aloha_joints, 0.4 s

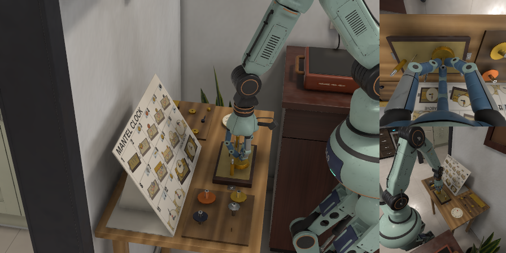R joints -6 21 126 -2 24 -39, 365 40 876, 1 0 -100, 69 72 1, 6, tips 0 -11 146, 11 6 147, -9 5 147. Torso joints 270. Base. Camera 597 1303 1816, -5 -83 -55, -100 6 0
[-0.100, 0.362, 2.207, -0.027, 0.424, -0.681, 0.04, 0.000, -0.011, 0.146, 0.011, 0.006, 0.147, -0.009, 0.005, 0.147, 0.270, 0.000, 0.000, 0.000]

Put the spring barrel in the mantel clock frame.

[-0.098, 0.389, 2.206, -0.030, 0.397, -0.680, 0.00, 0.002, 0.000, 0.140, -0.006, -0.004, 0.136, 0.002, -0.003, 0.139, 0.271, 0.000, 0.000, 0.000]
